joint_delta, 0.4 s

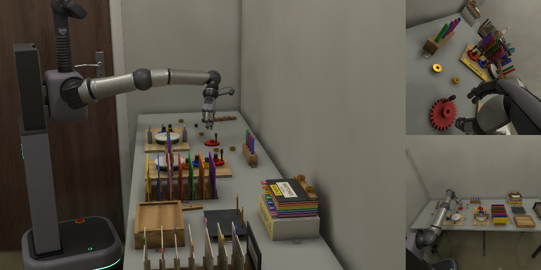R joints 109 27 40 33 102 103 -61, 567 -394 84, -1 0 -100, -57 -82 1, 37, tips 13 14 105, 20 64 106, 5 64 105, -8 34 55. Torso joints 600. Base. Camera -186 -2178 655, 36 88 -30, 93 -38 -1

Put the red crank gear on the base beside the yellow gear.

R451469504407505500471501t500500500i500501500m500500500r500500500 B500500500
